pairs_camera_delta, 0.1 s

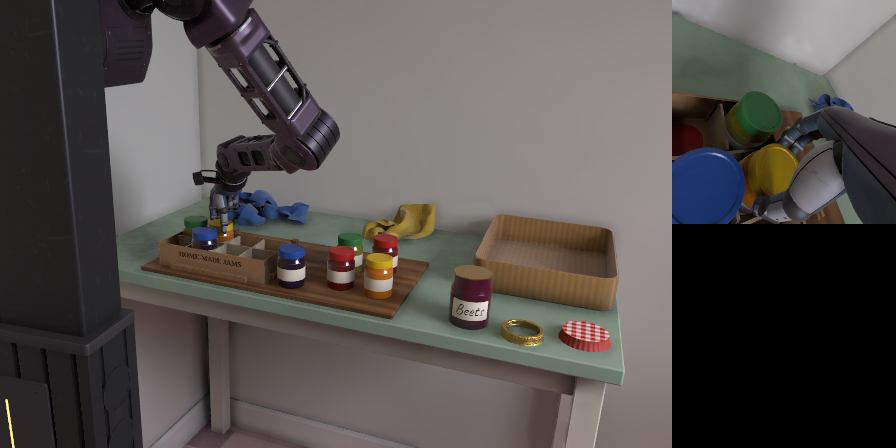R -255 0 1380, -4 95 32, -40 -30 87, 48, tips 13 7 105, 20 67 105, 5 67 106, -8 36 47, -18 35 42. Base. Camera 1315, 3 -95 -30

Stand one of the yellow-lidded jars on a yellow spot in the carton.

position x=+0 y=-4 z=-1 rotation rx=+0.1 ry=+0.1 rz=-0.3 grip=+9 thumb thumb_x=+0 thumb_y=-6 thumb_z=+0 index index_x=+0 index_y=+8 index_z=+0 middle middle_x=+0 middle_y=+8 middle_z=+0 ring ring_x=+0 ring_y=-1 ring_z=+0 little little_x=+0 little_y=+0 little_z=+0 | base forward=+0 left=+0 turn_left=+0.0
